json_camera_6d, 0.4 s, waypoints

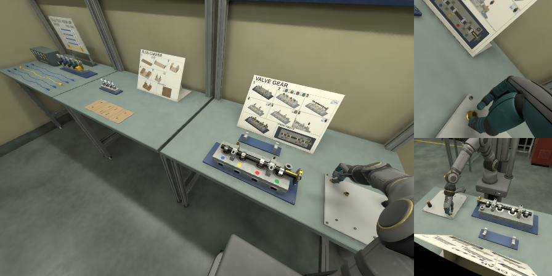R 544 173 639, 0 71 71, 49 -62 62, 7, tips 13 25 105, 13 54 105, 5 36 62. Base. Camera 597, 0 -71 -71
{"arm": {"position": [0.544, 0.173, 0.639], "rotation": [-0.873, -0.346, 0.343, 0.488, -0.617, 0.618], "gripper": 0.007, "thumb": [0.013, 0.025, 0.105], "index": [0.013, 0.054, 0.105], "middle": [0.005, 0.036, 0.062]}, "base": [0.000, 0.000, 0.000]}

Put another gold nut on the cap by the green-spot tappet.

{"arm": {"position": [0.544, 0.179, 0.645], "rotation": [-0.873, -0.346, 0.344, 0.488, -0.617, 0.617], "gripper": 0.000, "thumb": [0.013, 0.029, 0.105], "index": [0.013, 0.050, 0.105], "middle": [0.005, 0.036, 0.062]}, "base": [0.000, 0.000, 0.000]}
